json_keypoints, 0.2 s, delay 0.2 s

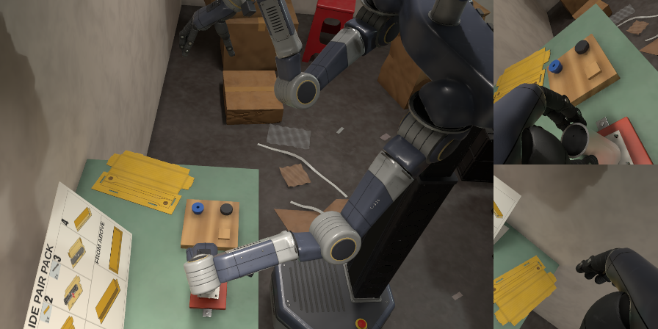R 542 -116 519, 0 0 -100, 100 0 0, 96, tips 15 -12 123, 21 106 124, 4 106 125, -13 107 122, -28 104 102. L 539 287 119, 0 0 -100, 0 100 0, 30, tips 19 -23 125, 24 -69 126, 5 -67 125, -10 -43 56, -22 -42 51. Base. Camera 546 842 1173, -9 -66 -75, -100 6 7
{"right": {"points": [541.9, -115.8, 639.0, 483.7, -116.0, 519.1, 599.7, -116.1, 518.8], "thumb": [14.9, -12.0, 123.1], "index": [21.1, 105.7, 124.2], "middle": [3.9, 106.3, 125.3], "ring": [-12.6, 106.7, 121.6], "little": [-28.2, 104.4, 102.2]}, "left": {"points": [539.1, 287.4, 238.8, 538.9, 312.4, 118.8, 538.8, 262.3, 118.8], "thumb": [19.4, -23.2, 124.6], "index": [24.4, -69.3, 126.0], "middle": [5.1, -67.3, 124.9], "ring": [-9.8, -42.8, 56.2], "little": [-21.8, -41.7, 51.1]}, "base": [0.0, 0.0, 0.000]}

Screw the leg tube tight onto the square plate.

{"right": {"points": [542.0, -115.6, 638.9, 483.7, -115.8, 519.1, 599.7, -115.9, 518.8]}, "left": {"points": [538.2, 287.9, 248.1, 536.7, 318.8, 128.1, 538.6, 256.8, 128.2], "thumb": [19.3, -14.8, 124.6], "index": [24.6, -78.2, 125.6], "middle": [5.0, -76.5, 125.0], "ring": [-9.8, -42.4, 57.1], "little": [-21.6, -40.7, 52.0]}}
